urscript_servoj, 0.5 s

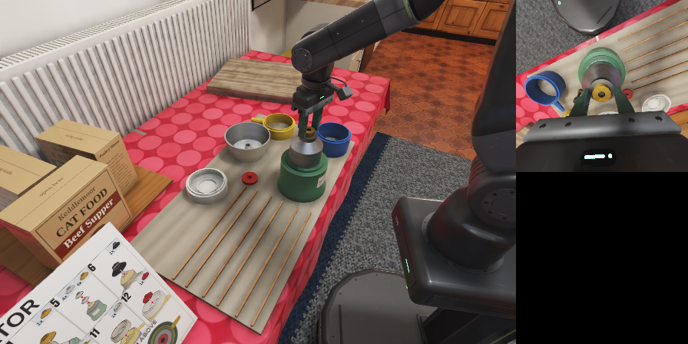R joints 23 28 98 0 54 -165, 422 -225 231, 0 0 -100, 62 79 0, 44. Torso joints 478. Base. Camera 458 432 687, 11 -71 -69, -99 -15 0
servoj([0.4030, 0.4905, 1.7094, 0.0003, 0.9406, -2.8815])
rq_move(152)
set_torso([0.478])
set_base([0.000, 0.000, 0.0000])

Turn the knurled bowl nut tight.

servoj([0.4040, 0.4921, 1.7076, 0.0002, 0.9435, -2.8695])
rq_move(206)
set_base([0.000, 0.000, 0.0001])
